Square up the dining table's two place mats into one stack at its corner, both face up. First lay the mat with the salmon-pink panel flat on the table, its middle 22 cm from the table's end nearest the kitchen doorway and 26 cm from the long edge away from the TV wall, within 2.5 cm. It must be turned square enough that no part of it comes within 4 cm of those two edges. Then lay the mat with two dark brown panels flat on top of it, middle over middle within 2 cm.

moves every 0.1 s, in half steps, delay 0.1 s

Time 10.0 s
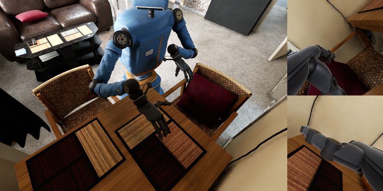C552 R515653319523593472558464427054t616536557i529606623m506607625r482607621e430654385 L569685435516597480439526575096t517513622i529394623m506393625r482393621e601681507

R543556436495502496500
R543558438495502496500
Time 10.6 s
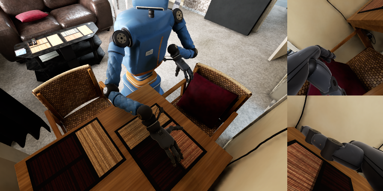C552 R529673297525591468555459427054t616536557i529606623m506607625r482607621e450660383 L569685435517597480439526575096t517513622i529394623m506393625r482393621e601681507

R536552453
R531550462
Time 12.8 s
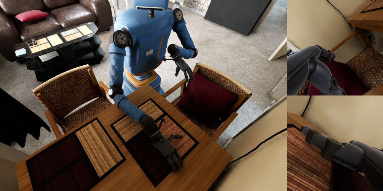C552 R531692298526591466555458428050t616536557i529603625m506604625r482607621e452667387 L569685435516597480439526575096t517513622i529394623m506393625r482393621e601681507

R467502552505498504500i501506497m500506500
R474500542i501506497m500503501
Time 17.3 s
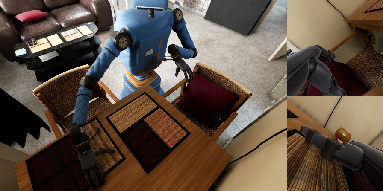C552 R440693282520590461541456420056t616536557i529609622m506609625r482608621e414653394 L569686435516597480439526575096t517513622i529394623m506393625r482393621e601681507

R456502559m500488502r500498501
R458504560m500488501
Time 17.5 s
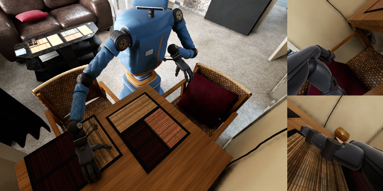C552 R435692288520590461541456420054t616536557i529607623m506608625r482607621e407652399 L569685435516597480439526575096t517513622i529394623m506393625r482393621e601681507

R458504560i500499500m500489501
R458506558m500491500
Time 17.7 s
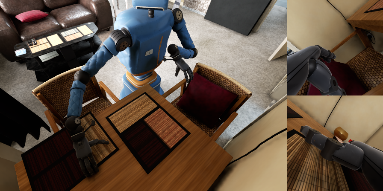C552 R430692294520590461541456420053t616536557i529607623m506606625r482606621e402652405 L569685435516597480439526575096t517513622i529394623m506393625r482393621e601681507

R466506548m500493500r500501500
R475502534506502502500i500499500m500495500
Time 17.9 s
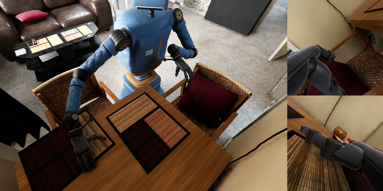C552 R426692299520590460541456420053t616536557i529606623m506605624r482606621e398653411 L569685435516597480439526575096t517513622i529394623m506393625r482393621e601681507

R490488518508504502500i500498501m500496501r500501499e480468504
R501472503511508504500i500497501m500497501e483452488
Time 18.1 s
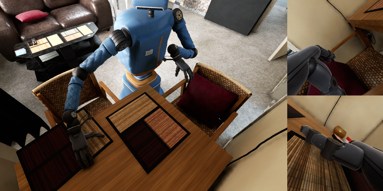C552 R423692302519590461540457419052t616536557i529605623m506605624r482607621e396653414 L569686435516597480439526575096t517513622i529394623m506393625r482393621e601681507

R508460496511510504500i500499501m500501502e487446481
R509460497507508504500i500501500m500504500
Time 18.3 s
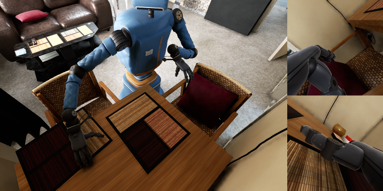C552 R424689301516592465538461416050t616536557i529603624m506603625r482607621e394648414 L569686435516597480439526575096t517513622i529394623m506393625r482393621e601681507

R506476500
R502490501i500502499m500502499
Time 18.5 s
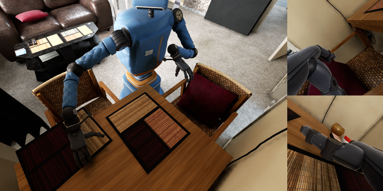C552 R425686301514593466537464414052t616536557i529605624m506605625r482608620e392643412 L569685435516597480439526575096t517513622i529394623m506393625r482393621e601681507

hold
R501496503500500500500
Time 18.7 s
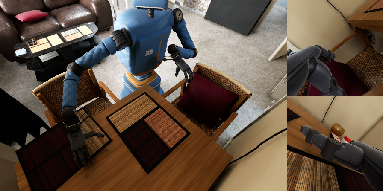C552 R425685301514593467537464414052t616536557i529604624m506607625r482608620e392642412 L569686435516597480439526575096t517513622i529394623m506393625r482393621e601681507

hold
hold
R499494504
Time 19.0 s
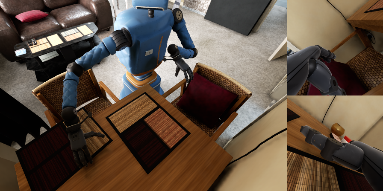C552 R425685301514593467536464414052t616536557i529603625m506607625r482608620e392642412 L569686435516597480439526575096t517513622i529394623m506393625r482393621e601681507

R499488504 L499490502e489504503
R499480504e504500499 L499480502e475504511
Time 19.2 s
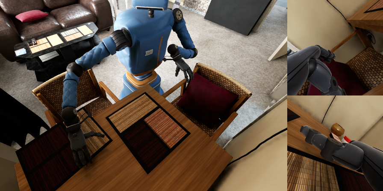C552 R425685301514593467536464414052t616536557i529603625m506607625r482608620e392642412 L569685435516597480439526575096t517513622i529394623m506393625r482393621e601681507

R501470504e507496498 L499472504e471494518
R501462504e507484498 L499464504498500499500e471482520
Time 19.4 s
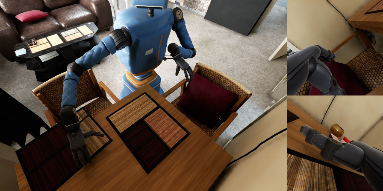C552 R424683301514593467536464414052t616536557i529603625m506607625r482608620e392642412 L569683435516597480439526575096t517513622i529394623m506393625r482393621e598682508

R501454504e505476497 L501456503e471474518
R501448503e505470497 L501450503e469472511
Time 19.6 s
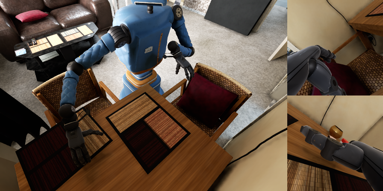C552 R424678301514593467536464414052t616536557i529603625m506607625r482608620e393641413 L569678435517596479439527575096t517513622i529394623m506393625r482393621e595680510

R501446503e503468497 L499450502e470470507
R499452502e503466499 L499456502e476468509
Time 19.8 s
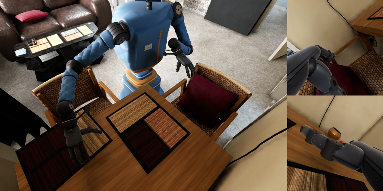C552 R425672301514593467536464414052t616536557i529603625m506607625r482608620e393638413 L569673435517596479439526575096t517513622i529394623m506393625r482393621e592677512

R499458504r500499501e503466499 L501460503e482466511
R501460504e503466499 L501462503e484466512
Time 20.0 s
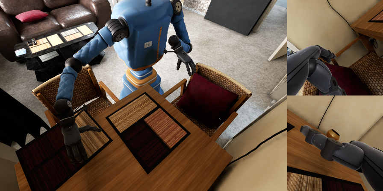C552 R424668301514593467536464414052t616536557i529603625m506607625r482608621e394634413 L569668435517596479439526575096t517513622i529394623m506393625r482393621e589673513

R501458503e503466499 L499460502e482466509
R501460503e503466497 L499460502e482466509
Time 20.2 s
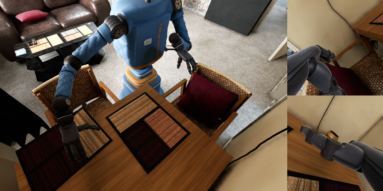C552 R424664301514593467536464414052t616536557i529603625m506607625r482607621e394630413 L569664435517596479439526575096t517513622i529394623m506393625r482393621e587669514

R499460502e504466499 L499462502e484464510
R499458504e504466499 L501460504e484464510
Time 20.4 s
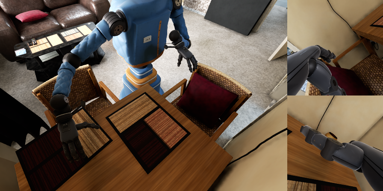C552 R424659301514593467536464414052t616536557i529603625m506607625r482607621e394626413 L569659435517596479439527575096t517513622i529394623m506393625r482393621e585665515

R501456504e503464499 L501460504e485464508
R501460504e504466499 L499462502e485464508
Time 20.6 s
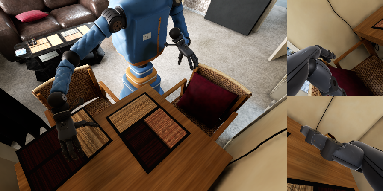C552 R424655301514593467537464414052t616536557i529603625m506607625r482607621e394622413 L569655435517596479439527575096t517513622i529394623m506393625r482393621e583661516

R501458503e505464497 L499458502e484464505
R501458503e505464497 L501458503e484464505
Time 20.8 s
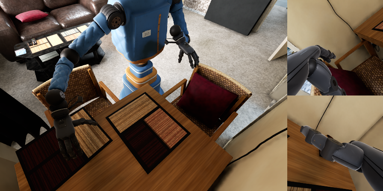C552 R424651301514593467536464414052t616536557i529603625m506607625r482607621e394619413 L569651435517596479439527575096t517513622i529394623m506393625r482393621e582657517

R501456504e505466497 L501460503e484464505
R501458504e504466499 L501458503e482464505
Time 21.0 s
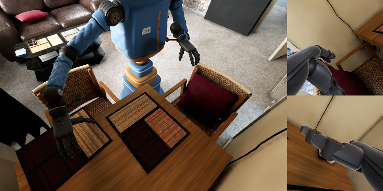C552 R424646301514593467536464414052t616536557i529603625m506607625r482607621e395614413 L569647435517596479439526575096t517513622i529394623m506393625r482393621e580653518

R499460502e505464497 L499462502e484464505
R499460502e507466498 L499464502e486464506
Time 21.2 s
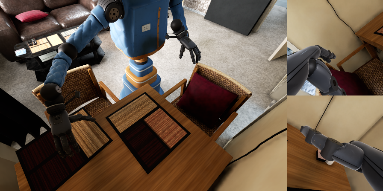C552 R424642301514593467536464414052t616536557i529603625m506607625r482607621e395611413 L569642435517596479439526575096t517513622i529394623m506393625r482393621e578649519

R501458504e507466498 L501460503e482464503
R501456504e505466497 L501458504e480464502
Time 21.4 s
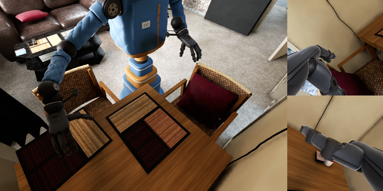C552 R424638301514593467536464414052t616536557i529603625m506607625r482607621e395607413 L569638435517596479439527575096t517513622i529394623m506393625r482393621e576645520

R501458504e507466498 L501460504e482466505
R501460503e507466498 L501460503500500500500e480464502
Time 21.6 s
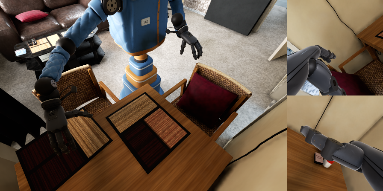C552 R424633301514593467537464414052t616536557i529603625m506607625r482607621e396603413 L569634435517596479439526575096t517513622i529394623m506393625r482393621e574642520

R501460503e508466496 L499460502e476466503
R501464503e509468499 L499466502e475468507
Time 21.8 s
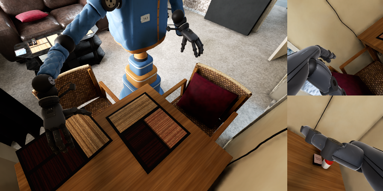C552 R424629301514593467536464414052t616536557i529603625m506607625r482607621e396599413 L569629435516597480439526575096t517513622i529394623m506393625r482393621e572638521

R501472504e511472499 L501474503e475470511
R501480504e509484499 L501484503e474482509
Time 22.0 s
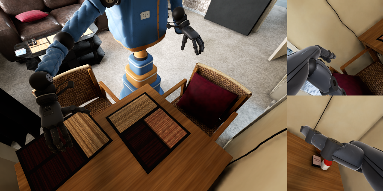C552 R425626301514593467536464414052t616536557i529603625m506607625r482607621e397595413 L569626435516597480439526575096t517513622i529394623m506393625r482393621e569634522

Re507496498 Le479496502
hold
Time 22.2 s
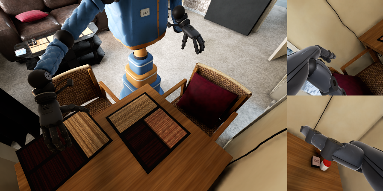C552 R425625301514593467537464414052t616536557i529603624m506607625r482607621e398593413 L569625435516597480439526575096t517513622i529394623m506393625r482393621e566632523

R499494502500500500500
hold
